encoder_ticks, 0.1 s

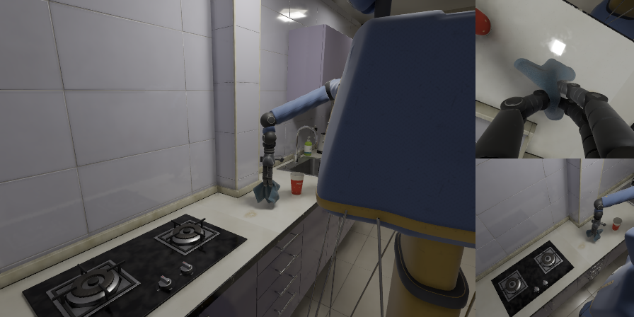R joints 97 75 -120 120 -69 -11 32, 538 -502 136, 0 -1 -100, -19 98 -1, 0, tips 0 -10 177, 15 9 179, -15 9 179. Torso joints 907. Base. Camera 56 826 637, 44 -86 -25, -89 -45 -1
3151,2897,680,3415,1265,1926,2414,0,0,-10,177,15,9,179,-15,9,179,907,0,0,2048

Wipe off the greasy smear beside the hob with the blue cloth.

3098,2853,677,3416,1312,1892,2449,0,0,19,161,15,-13,168,-15,-14,167,907,0,0,2048
